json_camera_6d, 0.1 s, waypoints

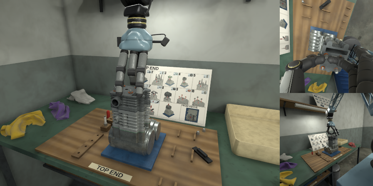R -10 -34 543, -1 96 28, -22 27 -94, 5, tips 0 -15 158, 30 95 177, 0 13 161, -30 94 176. Base. Camera 442, -1 -94 -35
{"arm": {"position": [-0.010, -0.034, 0.543], "rotation": [0.976, 0.067, -0.209, -0.219, 0.274, -0.936], "gripper": 0.005, "thumb": [0.000, -0.015, 0.158], "index": [0.030, 0.095, 0.177], "middle": [0.000, 0.013, 0.161], "ring": [-0.030, 0.094, 0.176]}, "base": [0.000, 0.000, 0.000]}

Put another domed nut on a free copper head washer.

{"arm": {"position": [-0.012, -0.032, 0.544], "rotation": [0.918, 0.126, -0.375, -0.395, 0.256, -0.882], "gripper": 0.000, "thumb": [0.000, -0.012, 0.156], "index": [0.030, 0.094, 0.177], "middle": [0.000, 0.005, 0.157], "ring": [-0.030, 0.094, 0.176]}, "base": [0.001, 0.000, 0.000]}
